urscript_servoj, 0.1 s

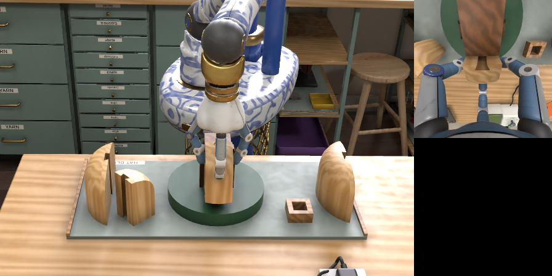R joints -47 51 -48 58 35 86 -75, 580 249 137, -3 -1 -100, 12 99 -1, 52, tips 0 -37 146, 31 17 146, -26 15 146. Torso joints 521. Camera 1491 591 794, -79 -32 -53, -39 92 3
servoj([-0.8173, 0.8916, -0.8294, 1.0066, 0.6149, 1.4936, -1.3113])
rq_move(161)
set_thumb([0.000, -0.037, 0.146])
set_index([0.031, 0.017, 0.146])
set_middle([-0.026, 0.015, 0.146])
set_torso([0.521])

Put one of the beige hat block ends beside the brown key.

servoj([-0.8254, 0.8992, -0.8188, 1.0538, 0.6148, 1.4415, -1.3248])
rq_move(188)
set_thumb([0.001, -0.021, 0.141])
set_index([0.014, 0.004, 0.139])
set_middle([-0.016, 0.008, 0.142])
